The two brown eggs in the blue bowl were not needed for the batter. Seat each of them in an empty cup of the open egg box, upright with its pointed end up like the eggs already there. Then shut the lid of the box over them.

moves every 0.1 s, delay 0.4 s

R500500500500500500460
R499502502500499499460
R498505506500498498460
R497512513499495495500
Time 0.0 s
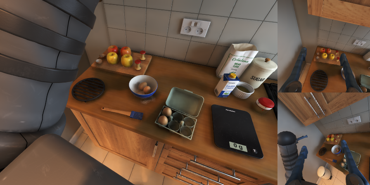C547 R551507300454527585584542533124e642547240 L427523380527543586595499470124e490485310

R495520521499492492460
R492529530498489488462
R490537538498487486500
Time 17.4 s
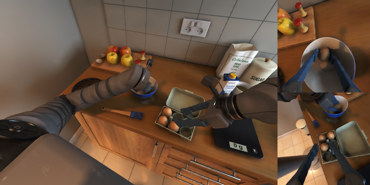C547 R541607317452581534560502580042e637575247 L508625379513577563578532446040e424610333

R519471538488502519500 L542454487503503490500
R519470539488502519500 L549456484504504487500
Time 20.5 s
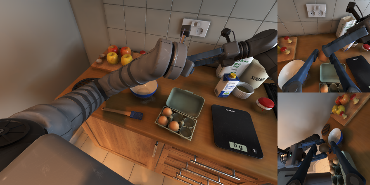C547 R548578363407536511535575556052e616574275 L547580361545557569580509440040e461598345

R500500500501500500480
hold
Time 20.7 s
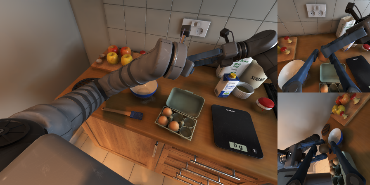C547 R548578363407535511535575556052e615575275 L547580361545557569580509440040e461598345

hold
hold
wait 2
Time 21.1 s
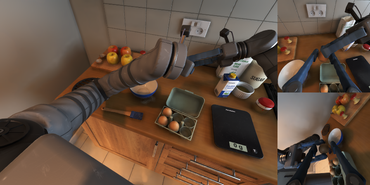C547 R547578363407535511535575556052e615575275 L547580361545557569580509440040e461598345

L500499500500500500515
hold
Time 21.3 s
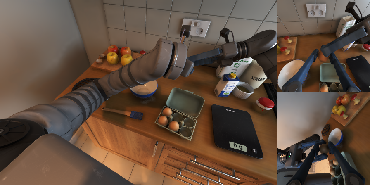C547 R547578363407535511535575556034e615575275 L547580361545557569580509440040e461598345

hold
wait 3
L498498498
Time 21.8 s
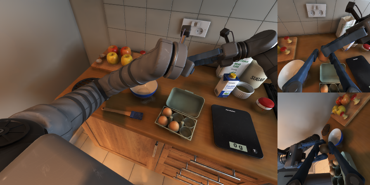C547 R548578363407535511535575556034e615575275 L547580361545557568579509440040e461598345

L496495494
L491489487
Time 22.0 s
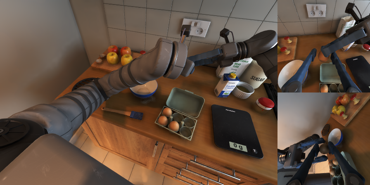C547 R548578363407535511535575556034e615575275 L547580361545557569580509440055e461598345

L486482479
R500500499 L481477478
R499502497502499498500 L476475484501498499500
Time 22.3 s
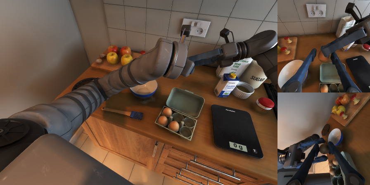C547 R548578363407535511535575556034e615575275 L547580361545557569580509440055e461597345

R499505494504497495500 L472478500502496499500
R499509491508496491500 L469483520503494499500
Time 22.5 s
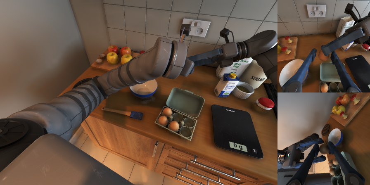C547 R548578363407535511535575556034e615575275 L546579359545557569580509440055e460595346

R498512487510494487500 L466489538504492498500
R498515484512493485500 L464496549505491498500e465527490
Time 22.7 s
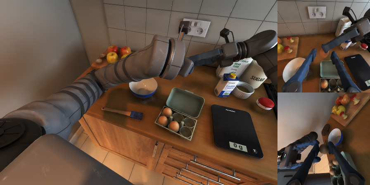C547 R548578363407535511535575556034e615575275 L543575355545557569580509440055e459588349

R498517482513492483500 L462500552506490498500
R498519481514492483500 L461502550507490498500
